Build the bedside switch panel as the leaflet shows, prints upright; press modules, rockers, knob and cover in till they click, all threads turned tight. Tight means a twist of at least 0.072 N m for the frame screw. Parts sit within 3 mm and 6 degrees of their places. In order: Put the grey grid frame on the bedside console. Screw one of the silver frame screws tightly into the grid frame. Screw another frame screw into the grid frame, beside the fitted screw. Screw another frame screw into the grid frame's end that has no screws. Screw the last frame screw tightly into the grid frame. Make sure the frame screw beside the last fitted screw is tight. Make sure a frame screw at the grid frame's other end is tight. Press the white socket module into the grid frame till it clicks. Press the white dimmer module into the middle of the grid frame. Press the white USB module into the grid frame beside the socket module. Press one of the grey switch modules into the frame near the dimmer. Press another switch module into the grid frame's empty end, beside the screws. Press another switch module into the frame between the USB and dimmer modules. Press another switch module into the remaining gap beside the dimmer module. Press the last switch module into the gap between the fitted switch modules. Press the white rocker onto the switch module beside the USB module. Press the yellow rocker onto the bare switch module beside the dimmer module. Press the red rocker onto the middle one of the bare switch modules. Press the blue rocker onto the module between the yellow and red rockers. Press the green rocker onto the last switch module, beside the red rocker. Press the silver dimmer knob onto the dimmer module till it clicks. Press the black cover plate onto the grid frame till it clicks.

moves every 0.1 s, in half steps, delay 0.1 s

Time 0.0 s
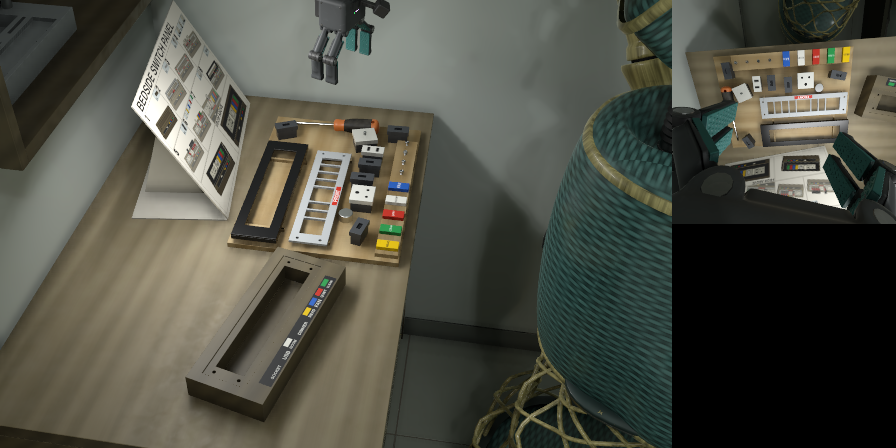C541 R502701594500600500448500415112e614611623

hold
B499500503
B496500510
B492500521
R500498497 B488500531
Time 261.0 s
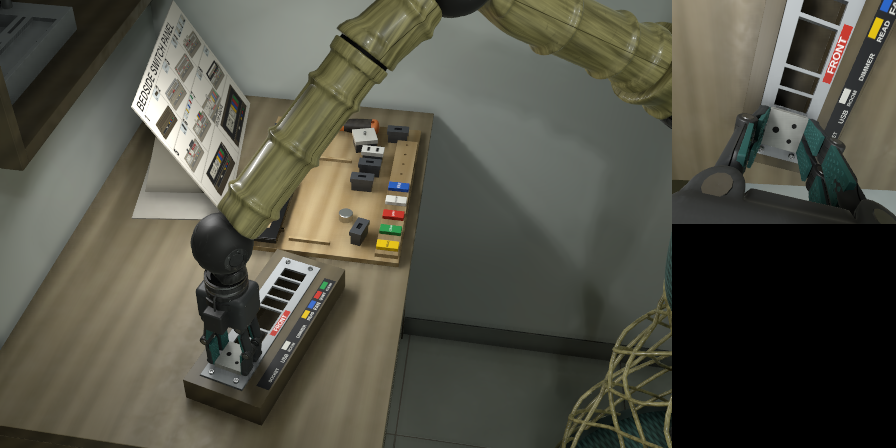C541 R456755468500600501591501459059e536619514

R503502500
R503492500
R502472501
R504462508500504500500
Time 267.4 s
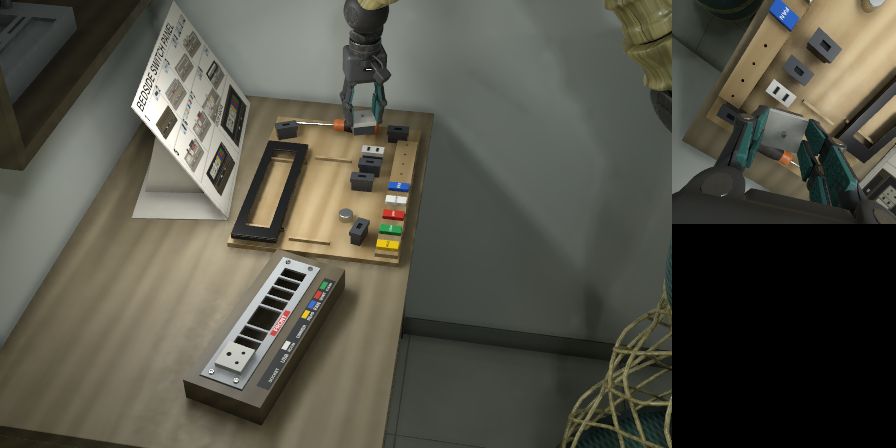C541 R513743615500600500402500479048e564587565

R460498389498476499500
R461498385498476499500
R461498385499476502500
R461498385499476502500
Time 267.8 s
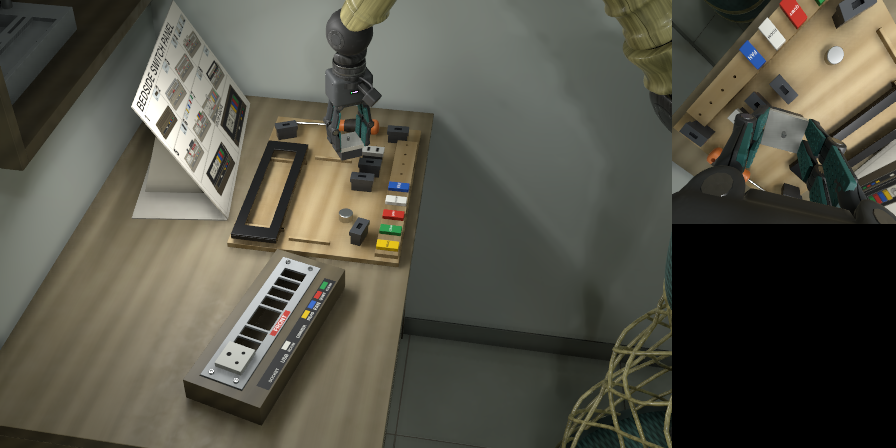C541 R505743594501600500407501464048e561586554

R459498387499476502500
R459498384499476502500
R459498384498476499500
R459498384498476499500
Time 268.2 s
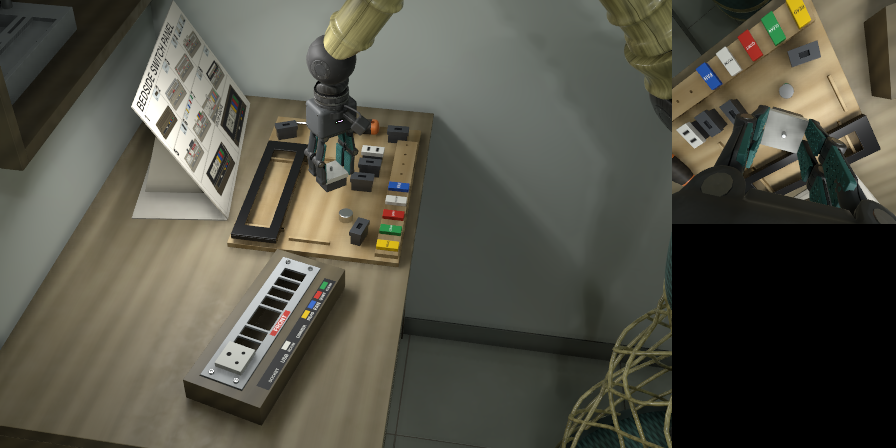C541 R496743569500600500415501447048e560587539

R459498384499474502500
R459500387499476502500
R459498387499476502500
R459498387499476502500
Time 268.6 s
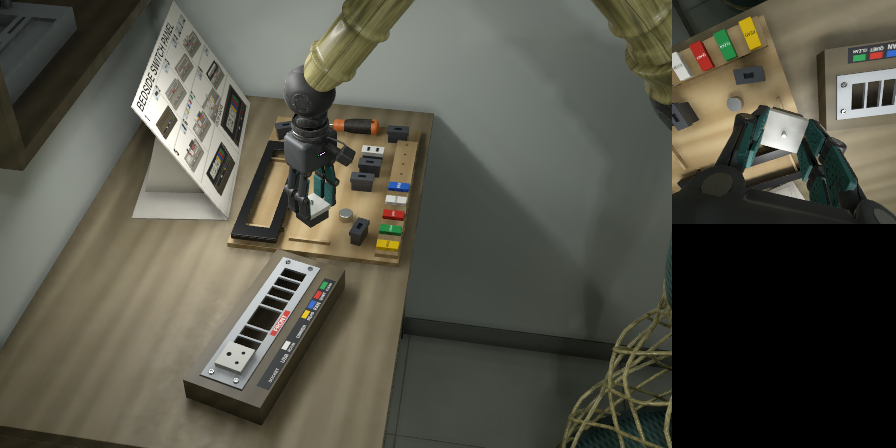C541 R486743544501600500426501432048e558589525

R459498387499476502500
R458498385497474500500
R458500385498474499500
R461500391500476500500
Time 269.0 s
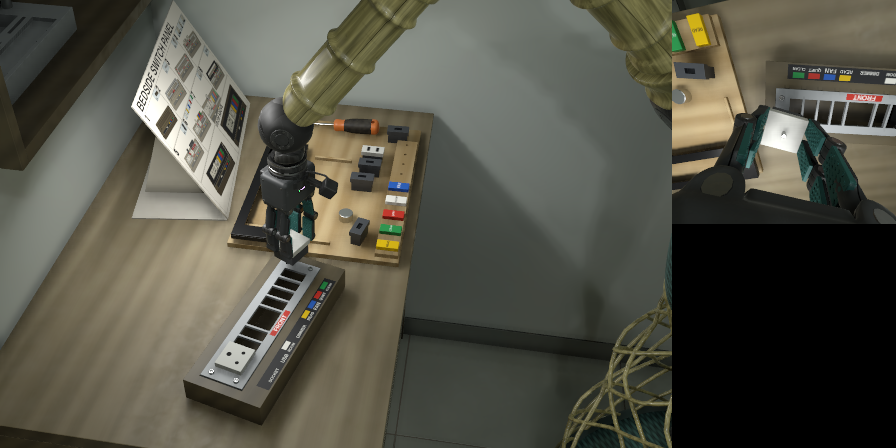C541 R477742519501600500441500419048e556594513

R465498399499478502500
R472496416499482502500
R479500440499488502500
R484500462499492502500
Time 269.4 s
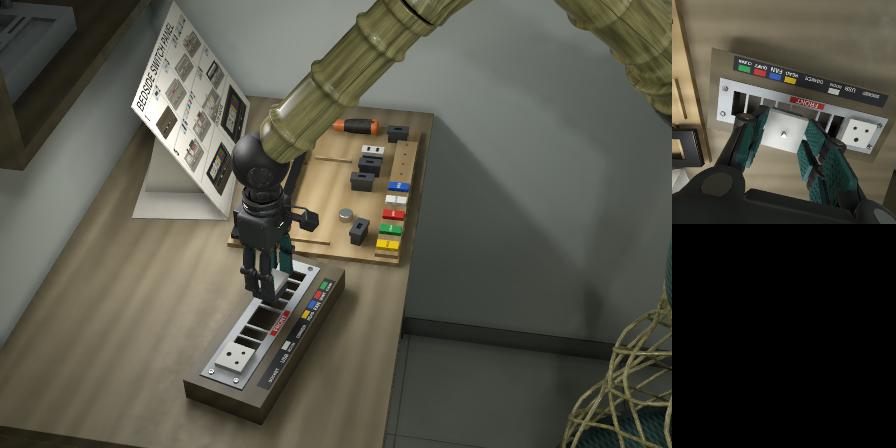C541 R469742497501600501455501411048e554599502

R493500479
R499510492
R500520497
R498520499
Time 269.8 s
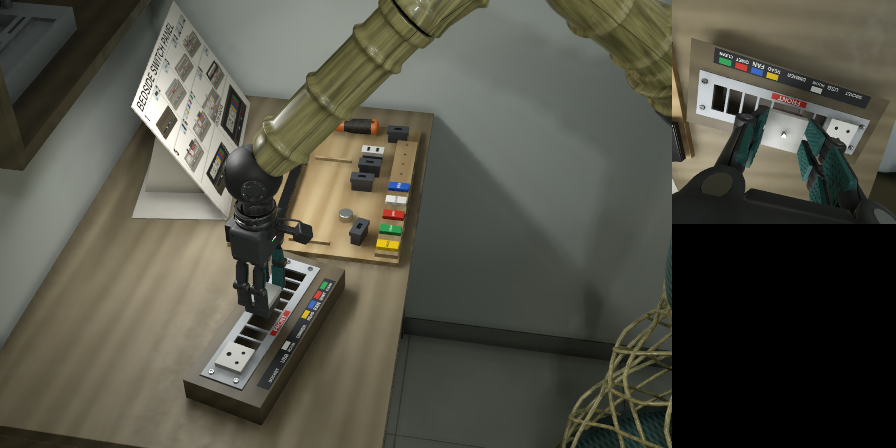C541 R467743491500600500458500409048e553602500

R499512502
hold
hold
hold
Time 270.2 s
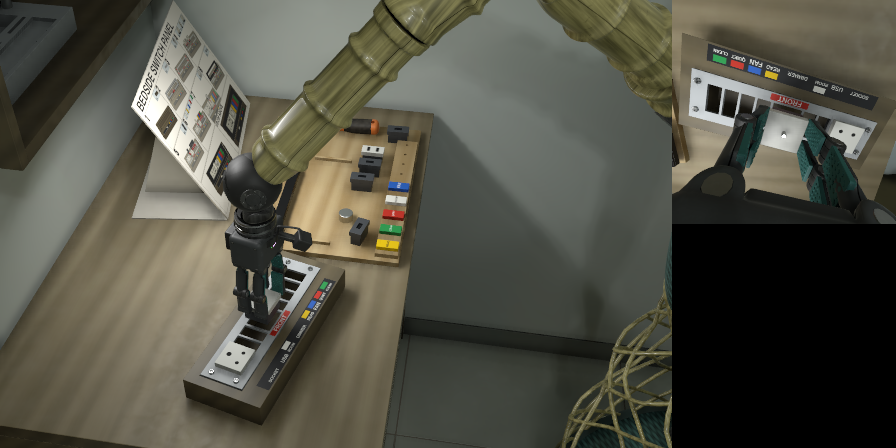C541 R467747491500600500458500409048e552603500

R501500498
R501500498
R503506500
R504514498500498503500
R504514498
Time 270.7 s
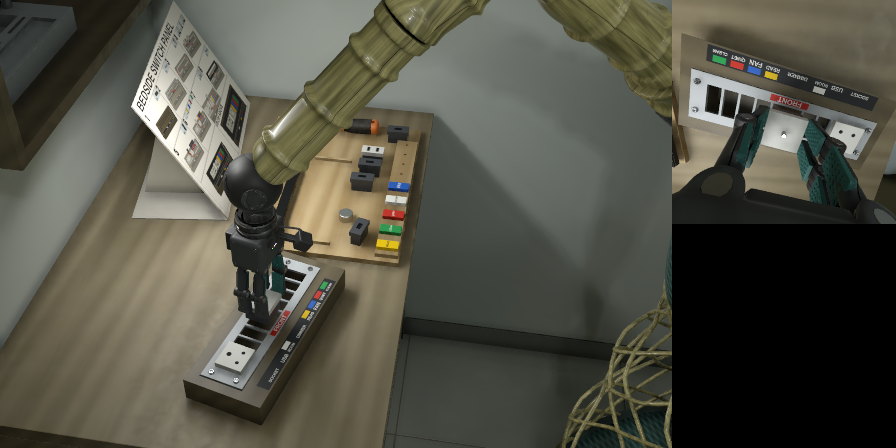C541 R467747491500600500458500409048e551604500

R503508500502500501500
R502504501
R500506500
R500506500
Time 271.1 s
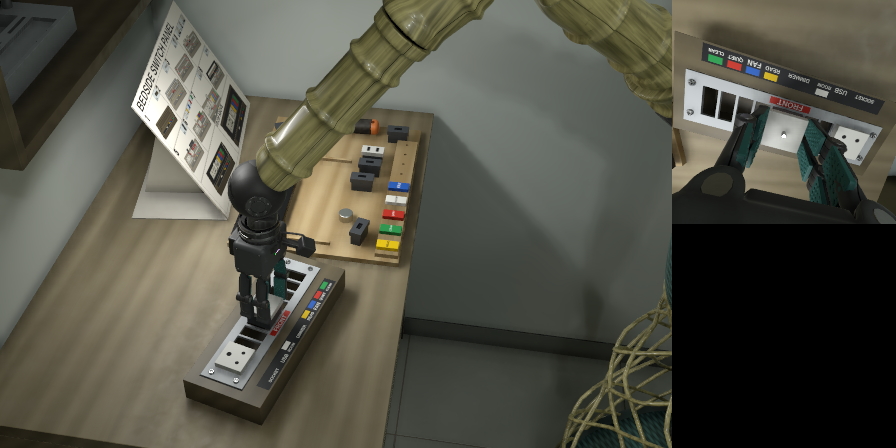C541 R468749491499600501459500409048e551604499

R500506500
R500504500
hold
hold
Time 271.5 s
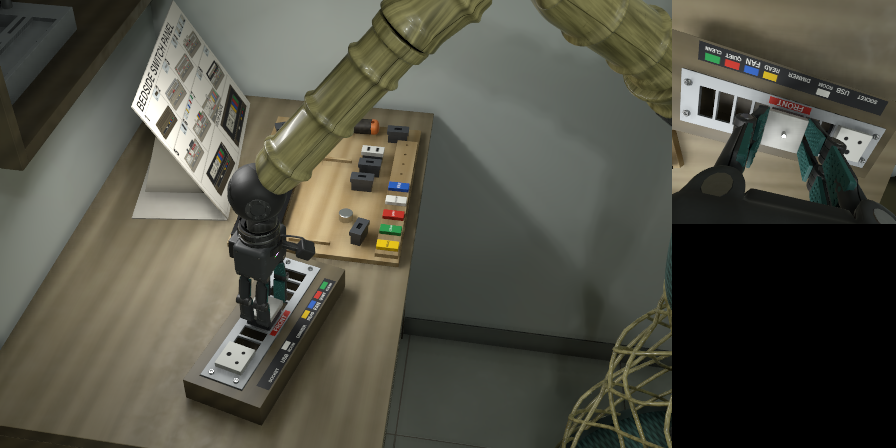C541 R467751491499600501459500409048e550605499

R501504498
R501510498
R500516500
R500516500
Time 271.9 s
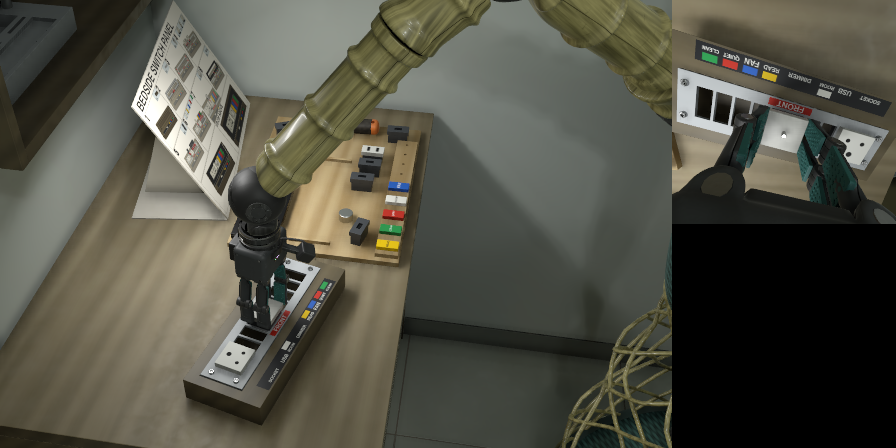C541 R467753491499600501459500409048e550606498

R500516500
R500516500
R501514498
R503520500
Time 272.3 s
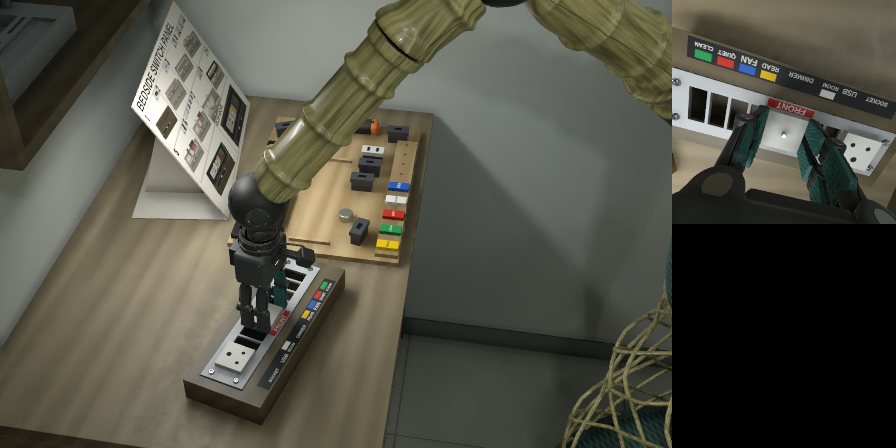C541 R467755491499600501459500409048e548608498

R502524501
R502524501
R503516500
R503508500
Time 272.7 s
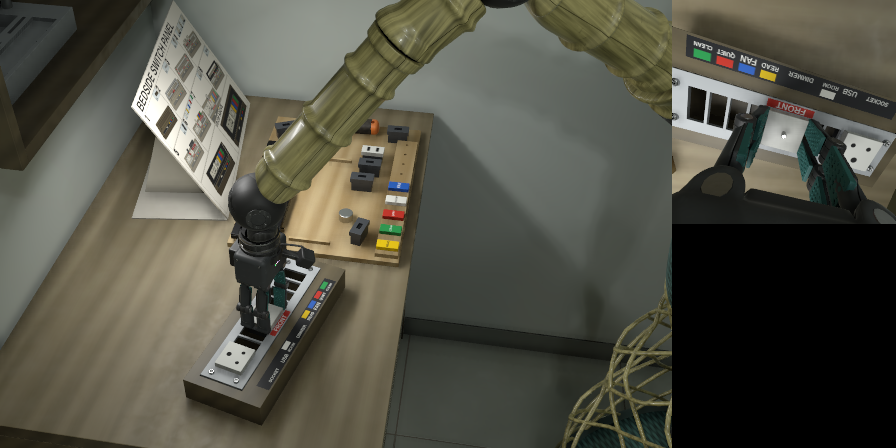C541 R467755491499600501459500409048e548608498

R503500500
R503496500
R503494500
hold
hold
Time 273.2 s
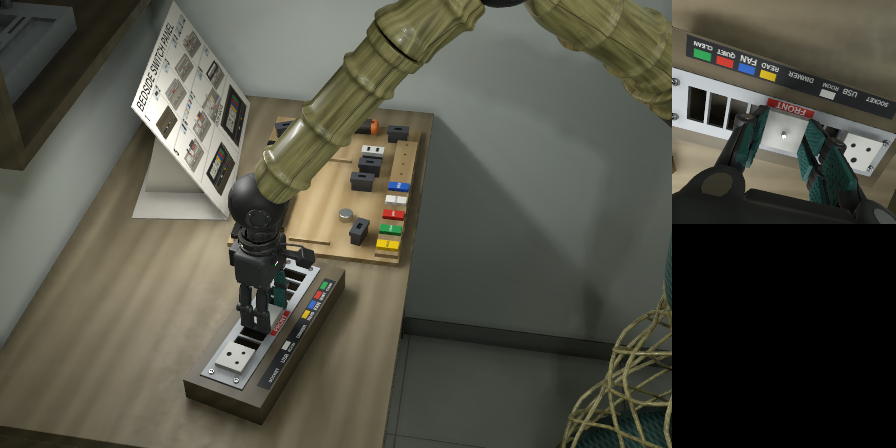C541 R467755491499600501459500409048e549608498

R500494500500500500510
hold
hold
hold
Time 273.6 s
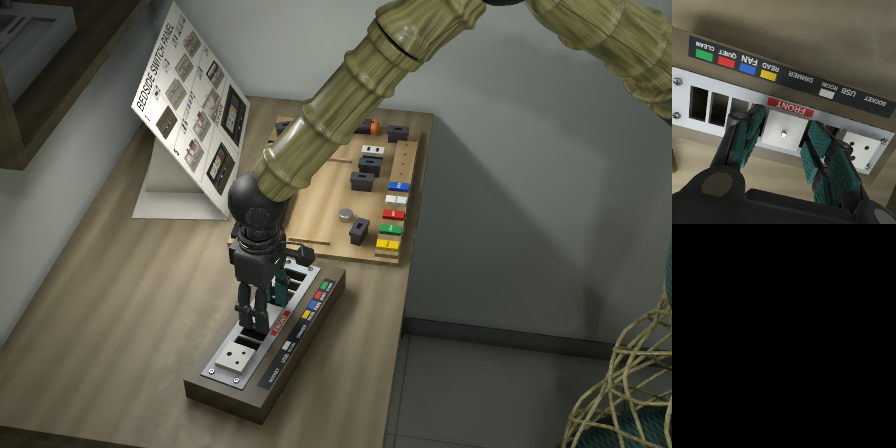C541 R467754491499600501459500409058e549607499

R501490498
R503472500
R505464509500502500500
R511474524500508500500
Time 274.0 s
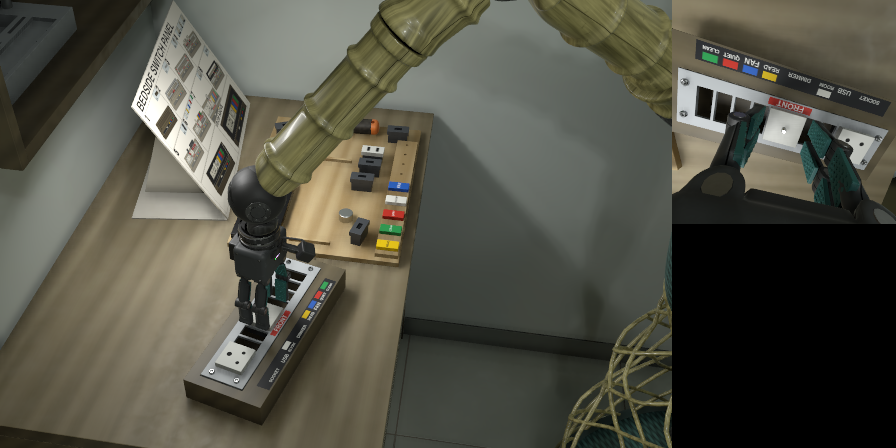C541 R468750492499600501458500409058e551604499

R520488546500514500500
R528496568500522500500
R538498588500528500500
R545500604500532500500
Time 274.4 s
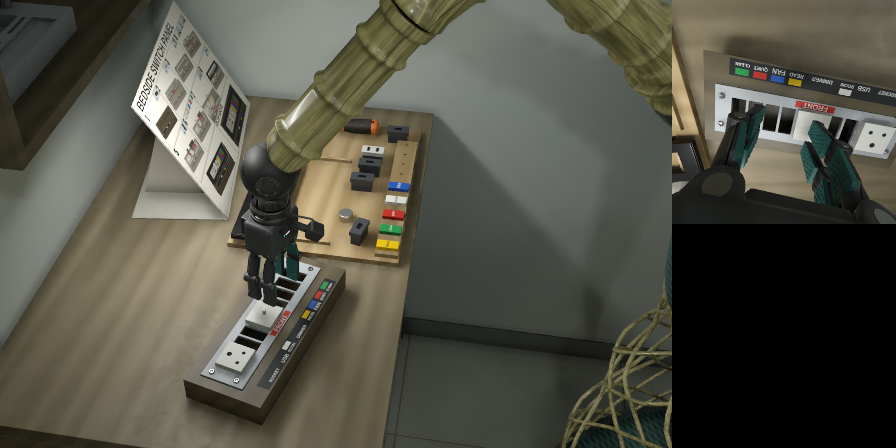C541 R474748506499600501444500417058e553599505

R547500611500536500500
R551500614500536497500
R549500612500536497500
R548500614501536498500
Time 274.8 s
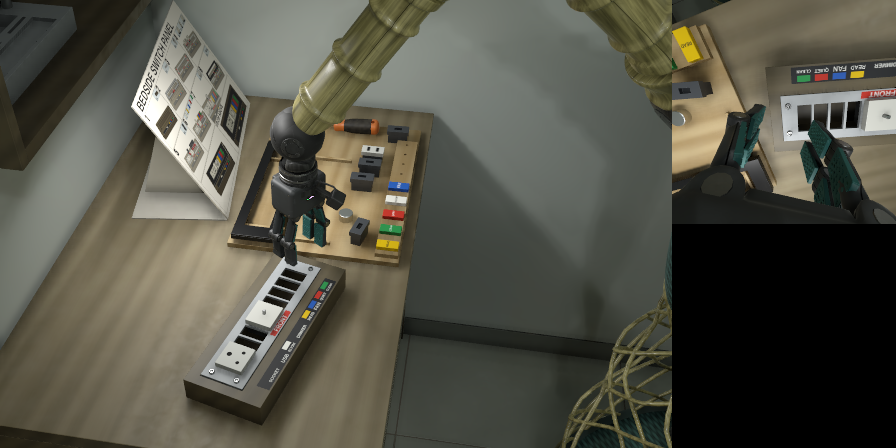C541 R485748530500600500424500435058e555593517

R546500613500536500500
R549500612500536500500
R549498612501534498500
R548498614501534498500
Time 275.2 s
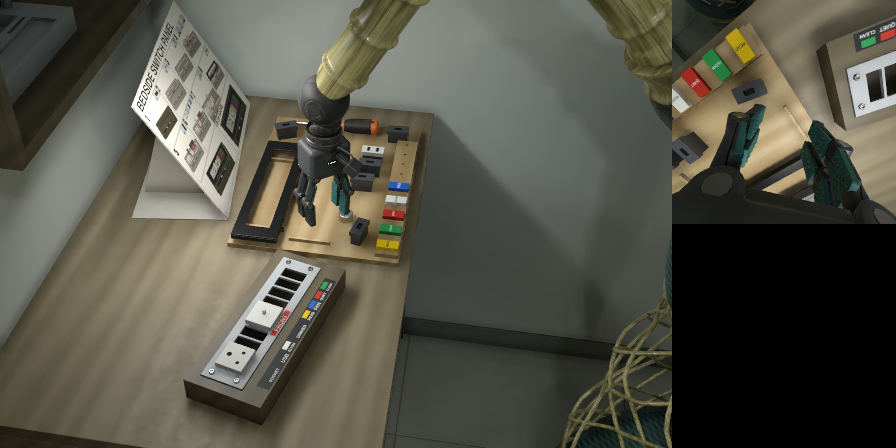C541 R494748552500600499411499455058e557590527

R547500611501536498500
R547500611501536498500
R549500612503536500500
R548500614502536501500
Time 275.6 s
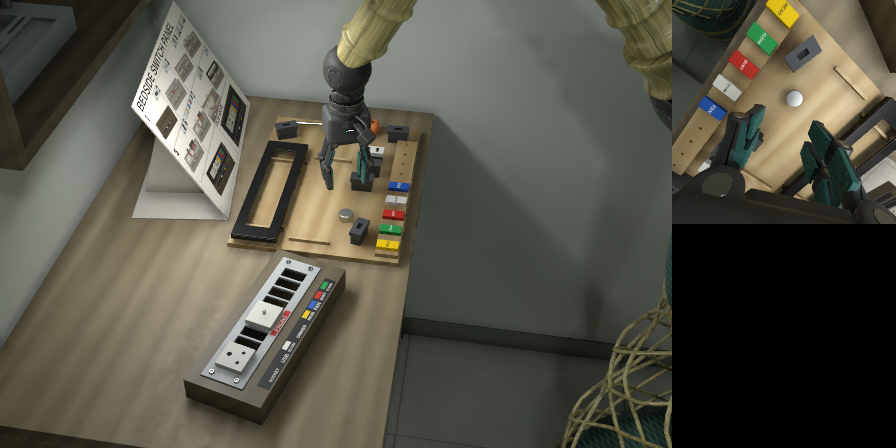C541 R505748577500600499402500481058e558588541

R547498611500534500500
R547500608501534498500
R540500595501530498500
R530498575501524498500
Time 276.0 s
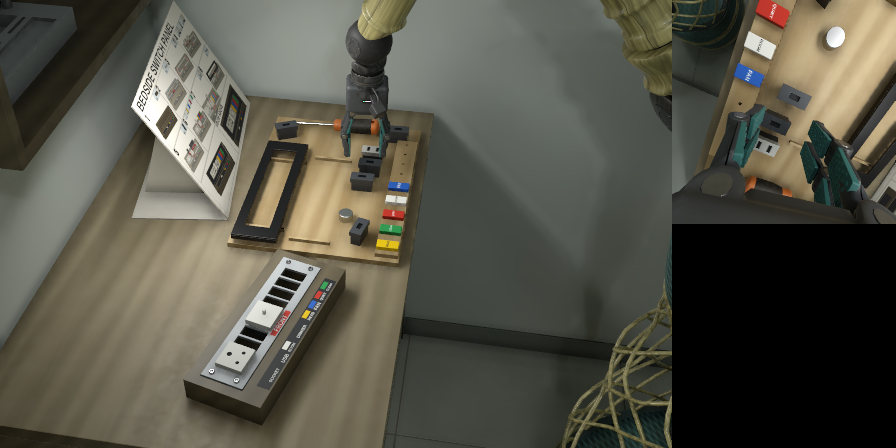C541 R516748601500600499400500507058e560588555

R523504551503516500500
R515516530503510500500
R506520515
R501516506500502500500
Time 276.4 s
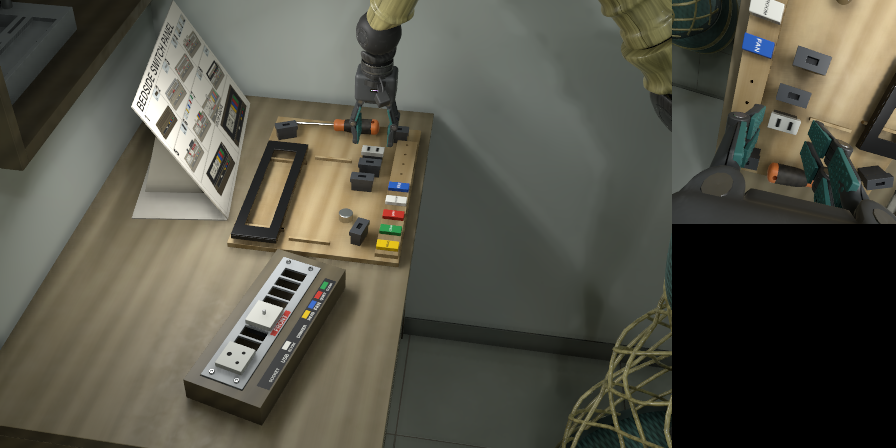C541 R520751611500600500402500518058e560589562

R500508500
hold
hold
hold
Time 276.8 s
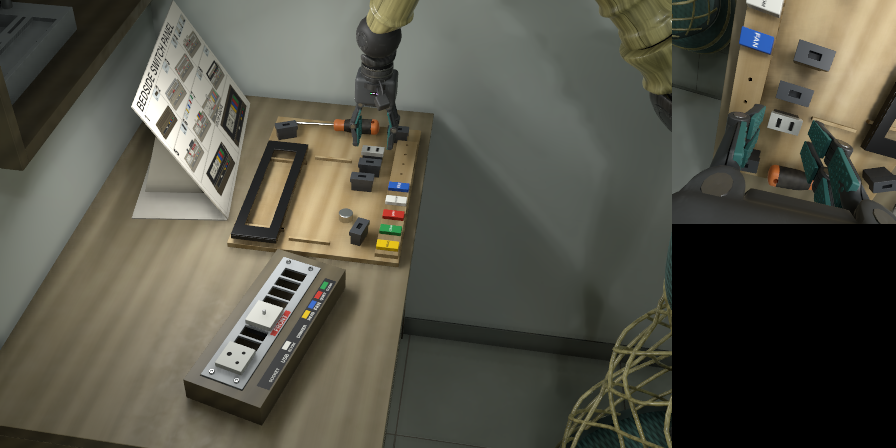C541 R520752612500600500402500519059e559591564

hold
R500508497
R498516496
R500518497
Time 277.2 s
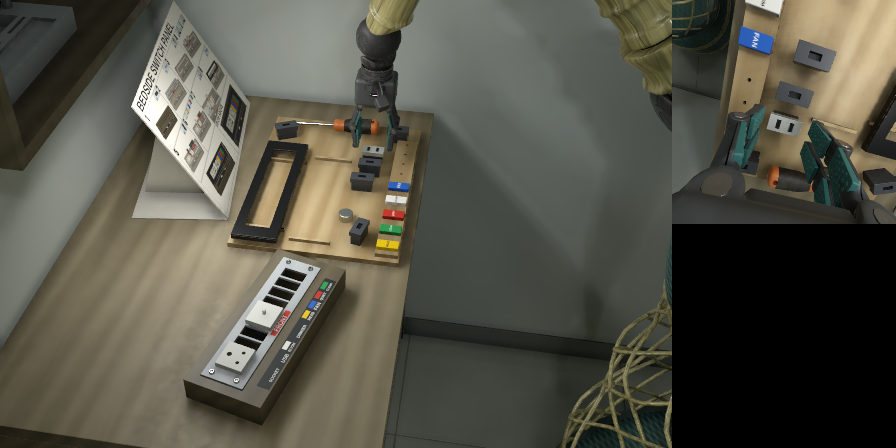C541 R520754611500600500402500519058e558592564

R501518498
R501516498
R500510500
R500504500
